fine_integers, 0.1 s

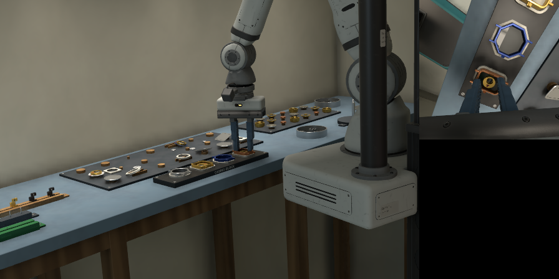R 341 172 30, 0 0 -100, 76 65 0, 24. Camera -1034 1130 454, 82 -52 -23, -54 -84 -6
34057,17230,2973,13154,28495,-12,2408

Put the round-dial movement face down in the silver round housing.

34219,17285,4099,13021,28533,48,2408
